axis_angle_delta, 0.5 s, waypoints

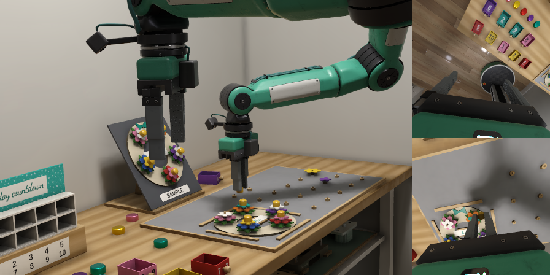R 463 -292 77, 0 0 -100, -42 -91 0, 16. L 467 362 310, 0 0 -100, 0 -100 0, 110. Base. Camera 236 1246 483, 19 -96 -18, -98 -19 -4

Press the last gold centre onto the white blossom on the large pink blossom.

right position: 2.1 10.1 -0.7; rotation: 0.97 0.03 0.23 0.1; gripper: 0.0
left position: 0.0 0.1 0.0; rotation: 0.07 -0.99 0.13 0.1
base: 0.0 0.0 0.0
